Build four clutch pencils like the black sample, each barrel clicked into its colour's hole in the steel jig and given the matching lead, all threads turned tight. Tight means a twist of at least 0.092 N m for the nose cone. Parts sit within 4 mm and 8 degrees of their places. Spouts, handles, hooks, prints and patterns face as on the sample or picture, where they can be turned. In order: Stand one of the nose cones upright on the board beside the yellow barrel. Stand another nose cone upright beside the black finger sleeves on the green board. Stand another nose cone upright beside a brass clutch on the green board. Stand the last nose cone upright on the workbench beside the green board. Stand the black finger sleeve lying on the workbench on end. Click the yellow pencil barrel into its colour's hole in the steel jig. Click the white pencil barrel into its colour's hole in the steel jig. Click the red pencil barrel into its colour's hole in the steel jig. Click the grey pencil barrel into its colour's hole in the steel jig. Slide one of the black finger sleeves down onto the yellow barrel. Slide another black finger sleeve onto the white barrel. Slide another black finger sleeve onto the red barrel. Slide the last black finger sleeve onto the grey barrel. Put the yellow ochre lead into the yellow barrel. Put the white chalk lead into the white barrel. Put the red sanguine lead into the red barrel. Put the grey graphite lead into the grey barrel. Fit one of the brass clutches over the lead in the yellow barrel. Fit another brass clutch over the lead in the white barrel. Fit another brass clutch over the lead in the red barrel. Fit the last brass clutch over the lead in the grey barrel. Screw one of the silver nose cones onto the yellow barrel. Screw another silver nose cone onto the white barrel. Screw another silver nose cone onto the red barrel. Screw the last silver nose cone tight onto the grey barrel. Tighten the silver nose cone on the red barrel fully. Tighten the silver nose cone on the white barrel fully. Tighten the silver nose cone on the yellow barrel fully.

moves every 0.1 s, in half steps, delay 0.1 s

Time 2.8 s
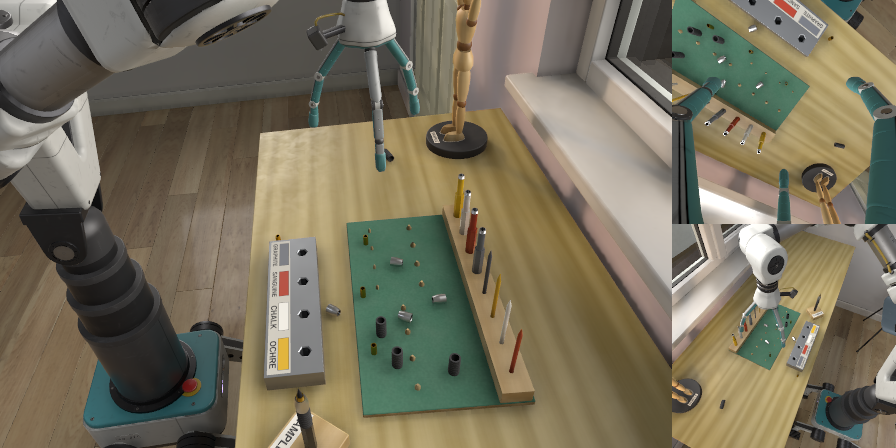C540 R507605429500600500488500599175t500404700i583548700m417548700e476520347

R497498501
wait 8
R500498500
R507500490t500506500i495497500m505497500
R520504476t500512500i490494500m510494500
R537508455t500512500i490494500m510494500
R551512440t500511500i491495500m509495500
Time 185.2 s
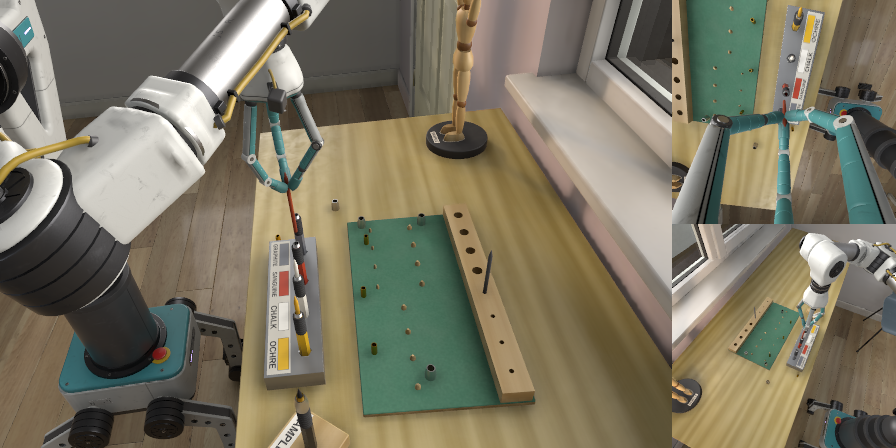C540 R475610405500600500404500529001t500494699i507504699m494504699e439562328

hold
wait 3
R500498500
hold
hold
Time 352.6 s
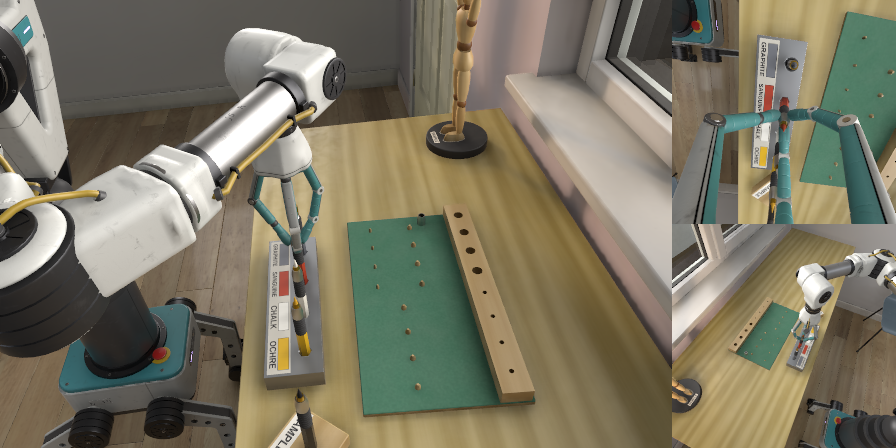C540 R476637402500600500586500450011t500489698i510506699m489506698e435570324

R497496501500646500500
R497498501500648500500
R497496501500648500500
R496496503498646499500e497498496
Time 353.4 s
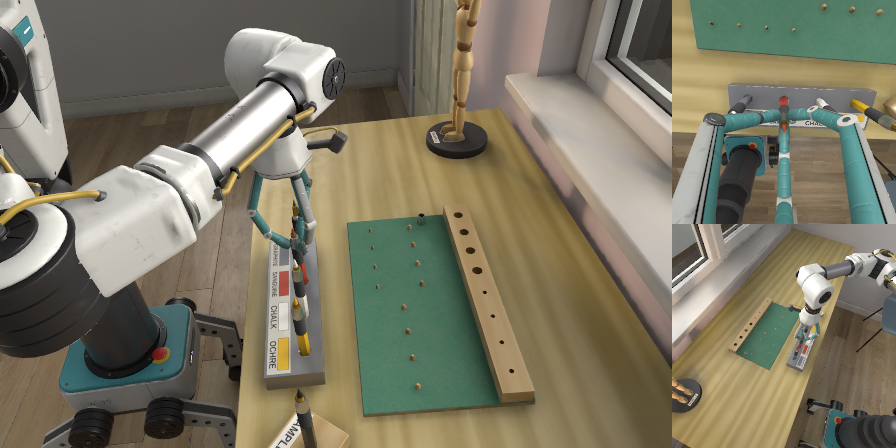C540 R476637402500600500442500419010t500489698i510506698m490507698e435570324

R497496501501646498500e494500495
R497496501500632500500
R499498502500606500500i481490492m517489493
R499498502500580500500
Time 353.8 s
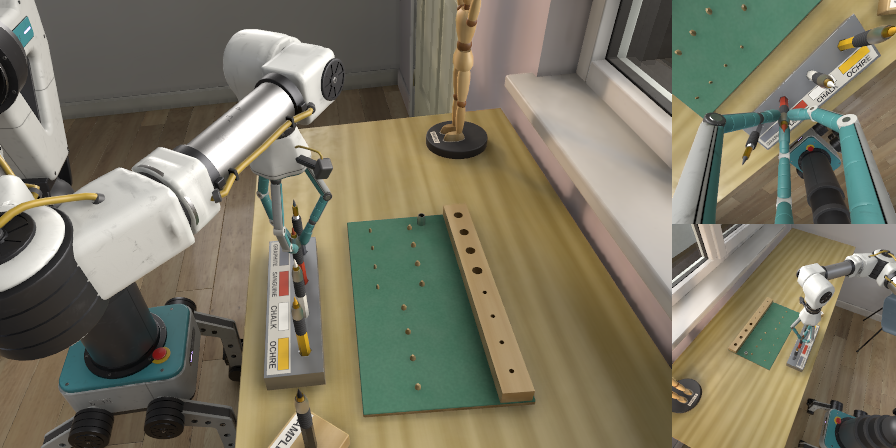C540 R476637402500600500402500480010t500488698i510506698m490507698e434570323

R498496504500564500500
R496496503500558500500
R496498503500558500500
R497498501500556500500
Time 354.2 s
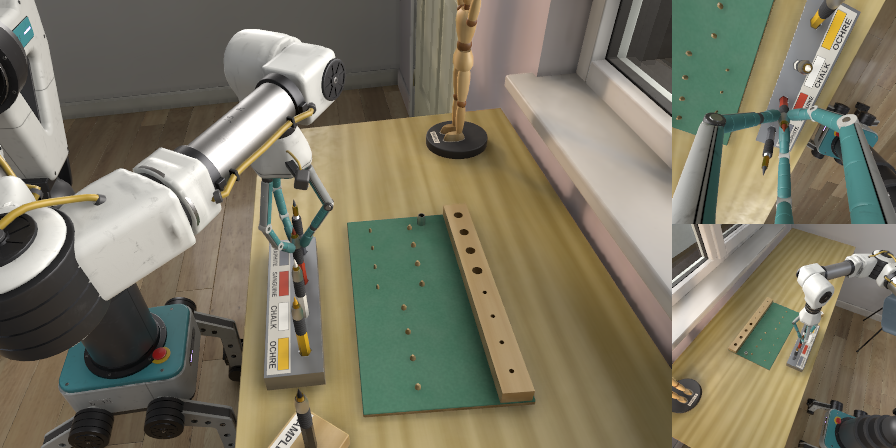C540 R476637402500600500401500516011t500488698i510506699m490507698e434570324

R497498501500556500500
R497498501500550500500t500512496i480491491m517488492e496496498
R497496501500540500500
R497498501500500500500
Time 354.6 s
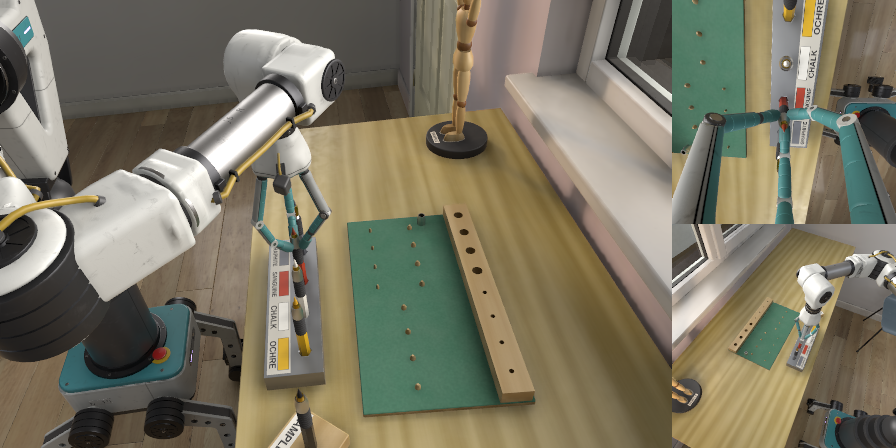C540 R475637402500600500410500544011t500488698i510505698m490508698e434570323

Ri479493492m516486492
hold
hold
hold
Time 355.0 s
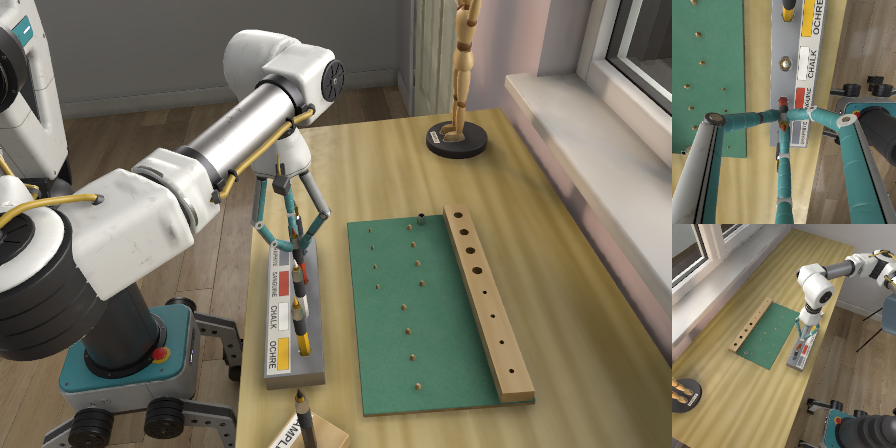C540 R475637402500600500408500539011t500488698i510505698m490507698e434570323

Ri481493492m515486492
Rt500506498i491497497m507493497
Rt500499500i500500501m500501500
Ri501501500m499501500
Rt500498500i501501500m499501500
Rt500498500i501501499m498500500
Rt500497500i502502500m497501500
Ri503502500
Rt500498500i504502500m498501500
